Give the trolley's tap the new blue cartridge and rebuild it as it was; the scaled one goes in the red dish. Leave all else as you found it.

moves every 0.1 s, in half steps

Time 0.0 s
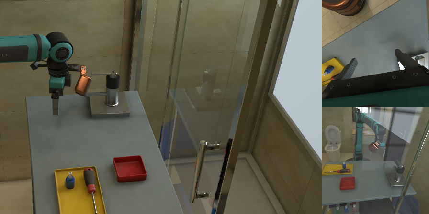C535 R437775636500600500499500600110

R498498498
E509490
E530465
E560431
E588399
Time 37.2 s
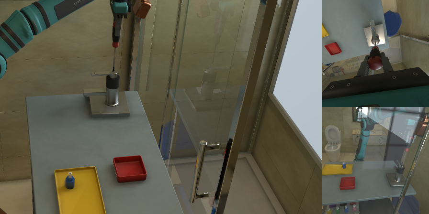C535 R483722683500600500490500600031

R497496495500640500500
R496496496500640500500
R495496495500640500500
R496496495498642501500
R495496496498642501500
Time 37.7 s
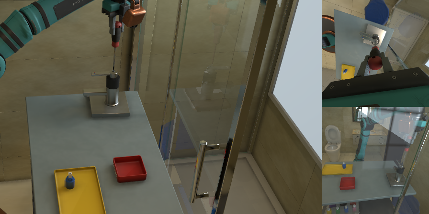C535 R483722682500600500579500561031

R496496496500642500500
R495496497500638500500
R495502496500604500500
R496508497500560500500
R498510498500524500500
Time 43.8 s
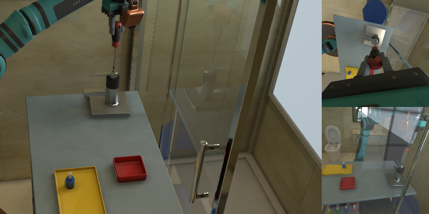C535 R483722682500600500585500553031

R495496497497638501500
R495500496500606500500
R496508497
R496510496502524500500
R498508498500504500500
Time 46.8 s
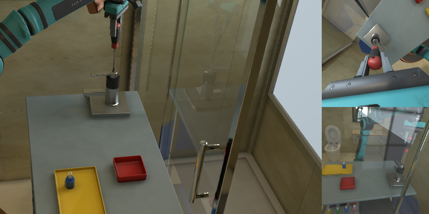C535 R482723683500600501477501403031

R499500496498428500500
hold
R498500496
hold
hold
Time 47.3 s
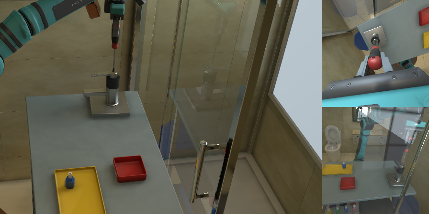C535 R482723683500600501507501400031

R498492498
R498484498498508500500
R498482498498544500500
R496486498498588500500
R498492500500622500500
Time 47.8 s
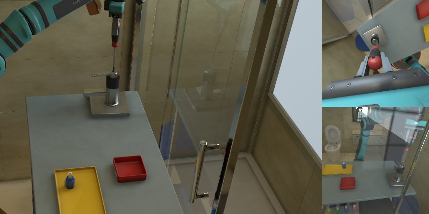C535 R482722683500600500487500401031

R498496500500636500500
R500496500502640499500
R500496500502640499500
R500496500502642499500
R500496500500642500500
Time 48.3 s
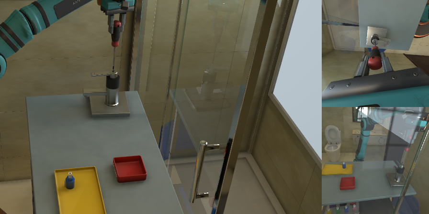C535 R482721683500600500410500456031

R501498498500642500500
R501498496500640500500
R500498496500640498500
R499496496500640498500
R499496496500642500500
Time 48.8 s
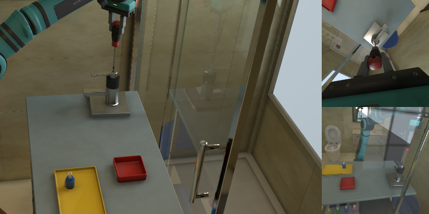C535 R483722683500600500415500553031

R500496496500642500500
R500496494500642500500
R499496494498640499500
R498496495498640499500
R497496495500640500500
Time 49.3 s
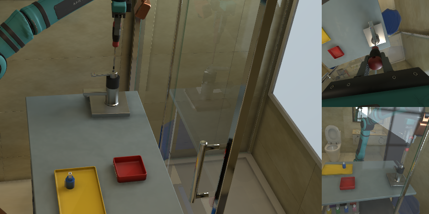C535 R483721682500600500500500600031

R496496496500642500500
R497496495500642500500
R496496495500642500500
R495498496500640500500
R494498497500640500500
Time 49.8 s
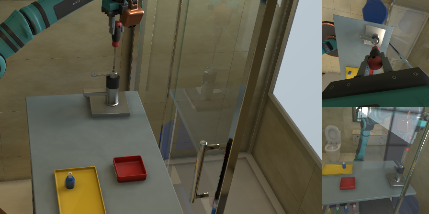C535 R483721682500600500585500553031

R495496497500638500500
R495500496500604500500
R496506497500562502500
R496510498
R498510498500504500500
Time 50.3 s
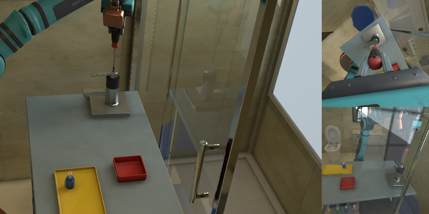C535 R482723682500600500599500489031

R498504498500464500500
R500502496500420500500
R500500498500382500500
R502500498500366500500
R500500500500360500500
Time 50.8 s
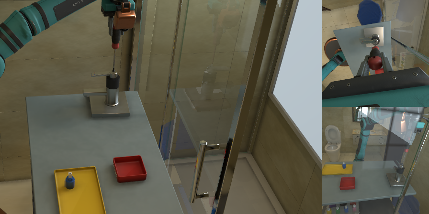C535 R483723682500600500591500541031

R500500500500358500500
R498500499500358500500
R497500500500358500500
R497500499500358500500
R498500501500356500500
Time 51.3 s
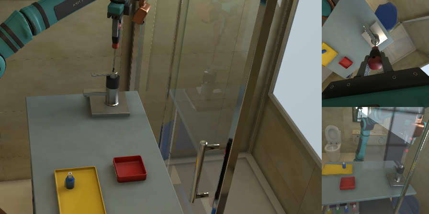C535 R483723683500600500514500599031

R498500500500356502500
R496500500500358502500
R496500499500358500500
R494500499500358500500
R494500498500358500500
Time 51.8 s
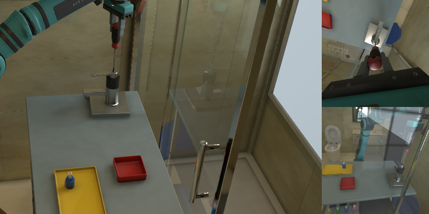C535 R483723683500600500423500564031

R494500499498358501500
R495500498498358501500
R495500497499358502500
R496500496500358502500
R495500495500358502500
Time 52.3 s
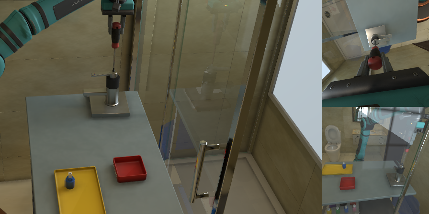C535 R482723683500600500405500468031

R496500494500358500500
R496500495500358500500
R497500495499358501500
R498498494498358501500
R497498495498384501500
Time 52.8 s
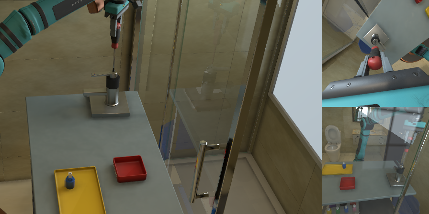C535 R482723683500600501476501403031

R497498495498428500500
hold
hold
hold
hold
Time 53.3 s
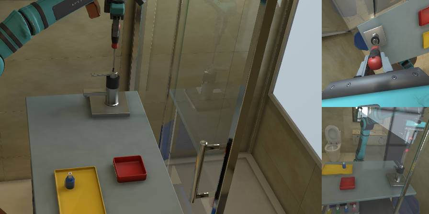C535 R482723683500600500508500400031

R498472496
R497454492500506500500
R493458467500534506500
R488482439501568512500
R485512414503596518500
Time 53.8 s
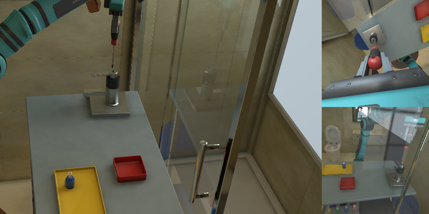C535 R481718679497600500492500400031

R484530401508610519500
R485542397510616518500
R485546398514618518500
R487546400515620517500
R489546400518620514500
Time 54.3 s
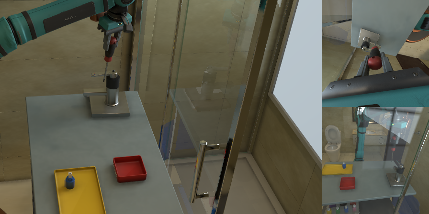C535 R479727659489598515422500438031

R492544401519620508500
R494544399520618504500
R495544397522618499500
R498546394523618497500
R499546394522620492500
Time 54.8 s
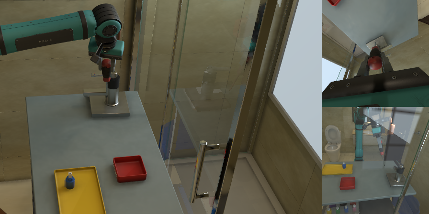C535 R478737638506594533402500518031

R500544392520620488500
R501544389516620486500
R500544386513620483500
R501544384510620481500
R499544382508618478500
